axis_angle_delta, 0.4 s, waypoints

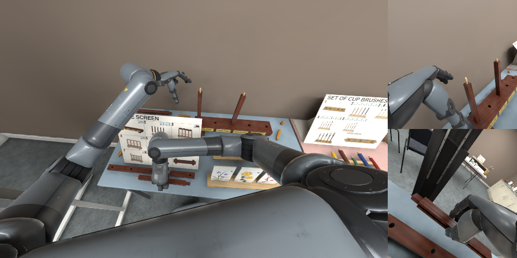R 297 84 67, 0 0 -100, -95 31 0, 15, tips 17 31 123, 25 62 124, 6 62 125, -14 42 56. L 612 -63 331, -2 -46 -89, -77 57 -28, 96, tips 17 13 122, 29 -106 123, 6 -107 125, -13 -40 67. Base. Head -12 55. Camera 121 -14 720, 56 -12 -82, -21 -98 0

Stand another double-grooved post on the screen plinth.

right position: 4.0 -8.1 12.8; rotation: 0.52 0.50 -0.69 9.2; gripper: 0.0; thumb: 0.4 3.3 -1.5; index: -0.1 -1.6 -0.6; middle: 0.0 -1.8 -0.9; ring: 0.0 0.0 0.0
left position: 0.0 -0.1 0.0; thumb: 0.0 0.0 0.0; ring: 0.0 0.0 0.0
base: 0.0 0.0 0.0
